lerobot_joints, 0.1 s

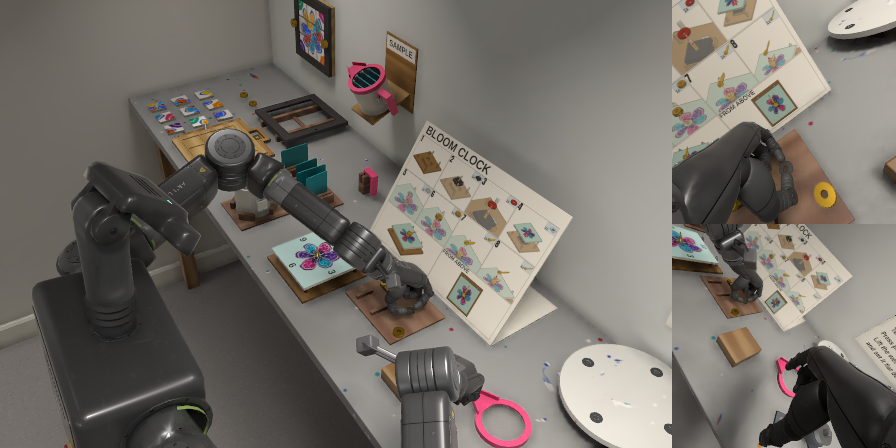R joints 110 72 -88 126 83 -68 32, 436 -239 132, 0 0 -100, 91 42 0, 61, tips 15 -5 125, 15 99 125, 6 43 74, -10 41 65, -21 39 59. L joints 109 23 -114 93 63 -52 82, 587 31 15, 0 -13 -99, -100 9 -1, 7, tips 18 -30 107, 18 -61 109, 6 -45 63, -10 -41 57, -22 -41 51. Torso joints 218. Base. Camera -8 -670 979, 40 67 -63, 86 -51 0
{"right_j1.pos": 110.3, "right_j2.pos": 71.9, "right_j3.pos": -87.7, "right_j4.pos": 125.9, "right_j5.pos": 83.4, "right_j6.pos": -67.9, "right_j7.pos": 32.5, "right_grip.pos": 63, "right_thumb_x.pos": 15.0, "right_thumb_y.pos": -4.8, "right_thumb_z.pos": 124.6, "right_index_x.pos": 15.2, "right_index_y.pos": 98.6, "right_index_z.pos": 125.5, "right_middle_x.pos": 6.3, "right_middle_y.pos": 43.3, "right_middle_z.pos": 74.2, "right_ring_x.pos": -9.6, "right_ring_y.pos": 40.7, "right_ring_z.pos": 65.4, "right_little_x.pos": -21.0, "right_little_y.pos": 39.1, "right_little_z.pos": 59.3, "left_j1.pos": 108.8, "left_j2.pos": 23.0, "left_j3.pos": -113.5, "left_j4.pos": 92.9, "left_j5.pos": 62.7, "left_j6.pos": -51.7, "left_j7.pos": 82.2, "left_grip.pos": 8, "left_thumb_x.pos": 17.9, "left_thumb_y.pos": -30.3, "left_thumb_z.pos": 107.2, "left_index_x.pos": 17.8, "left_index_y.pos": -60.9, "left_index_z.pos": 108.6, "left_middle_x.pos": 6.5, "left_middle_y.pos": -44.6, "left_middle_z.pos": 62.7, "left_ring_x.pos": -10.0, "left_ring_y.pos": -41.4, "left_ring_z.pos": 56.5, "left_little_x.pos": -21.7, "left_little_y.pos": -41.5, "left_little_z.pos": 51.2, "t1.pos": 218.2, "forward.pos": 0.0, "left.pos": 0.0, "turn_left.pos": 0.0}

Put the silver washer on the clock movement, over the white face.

{"right_j1.pos": 110.3, "right_j2.pos": 71.9, "right_j3.pos": -87.7, "right_j4.pos": 125.9, "right_j5.pos": 83.4, "right_j6.pos": -67.9, "right_j7.pos": 32.5, "right_grip.pos": 64, "right_thumb_x.pos": 14.7, "right_thumb_y.pos": -5.6, "right_thumb_z.pos": 124.2, "right_index_x.pos": 15.2, "right_index_y.pos": 98.2, "right_index_z.pos": 124.9, "right_middle_x.pos": 6.3, "right_middle_y.pos": 43.3, "right_middle_z.pos": 74.3, "right_ring_x.pos": -9.7, "right_ring_y.pos": 40.7, "right_ring_z.pos": 64.8, "right_little_x.pos": -20.7, "right_little_y.pos": 39.1, "right_little_z.pos": 59.3, "left_j1.pos": 109.5, "left_j2.pos": 24.0, "left_j3.pos": -113.3, "left_j4.pos": 93.8, "left_j5.pos": 63.3, "left_j6.pos": -52.0, "left_j7.pos": 81.6, "left_grip.pos": 0, "left_thumb_x.pos": 17.7, "left_thumb_y.pos": -35.6, "left_thumb_z.pos": 103.9, "left_index_x.pos": 19.2, "left_index_y.pos": -53.5, "left_index_z.pos": 104.7, "left_middle_x.pos": 6.5, "left_middle_y.pos": -44.6, "left_middle_z.pos": 62.6, "left_ring_x.pos": -10.0, "left_ring_y.pos": -42.8, "left_ring_z.pos": 55.7, "left_little_x.pos": -21.4, "left_little_y.pos": -41.8, "left_little_z.pos": 50.6, "t1.pos": 218.2, "forward.pos": 0.0, "left.pos": 0.1, "turn_left.pos": 0.0}
